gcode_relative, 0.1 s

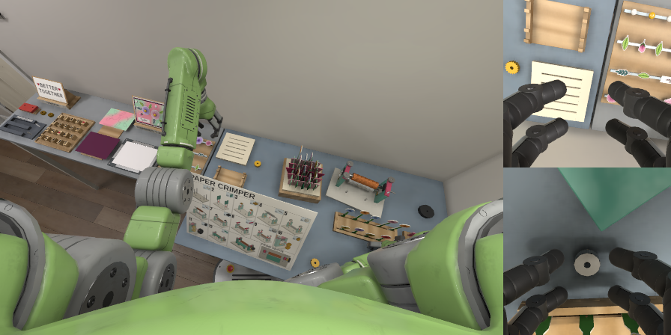R 169 -465 33, 4 -1 -100, 31 95 0, 36, tips 18 -26 147, 18 26 147, -18 26 147, -18 -26 147. L 559 158 265, 0 0 -100, 15 99 0, 34, tips 19 25 147, 18 -25 147, -18 -24 146, -18 25 147. Base. Head 0 62. Camera 97 -1 852, 47 0 -88, 0 -100 0

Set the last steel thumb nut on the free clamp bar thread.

T1 G91 G1 X4.9 Y-2.0 Z1.9 A-0.1 B-0.5 C-0.1 S36.3
T2 G91 G1 X0.0 Y0.0 Z0.0 A0.0 B0.0 C0.0 S33.3
